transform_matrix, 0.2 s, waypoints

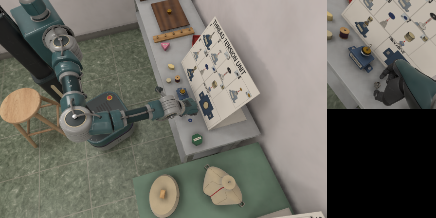R 371 -574 822, 0 0 -100, 100 -2 0, 19, tips 15 23 124, 15 71 125, 6 44 74, -10 40 66, -21 38 60. Base. Camera 82 -878 1690, 22 39 -89, 82 -57 -5
matrix: 0.024 1.000 0.000 0.371 1.000 -0.024 0.003 -0.574 0.003 0.000 -1.000 0.822; gripper: 0.019; thumb: 0.015 0.023 0.124; index: 0.015 0.071 0.125; middle: 0.006 0.044 0.074; ring: -0.010 0.040 0.066; little: -0.021 0.038 0.060
base: 0.000 0.000 0.000

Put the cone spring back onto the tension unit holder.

matrix: 0.024 1.000 0.001 0.371 1.000 -0.024 0.002 -0.574 0.002 0.000 -1.000 0.815; middle: 0.005 0.044 0.074; ring: -0.010 0.040 0.067
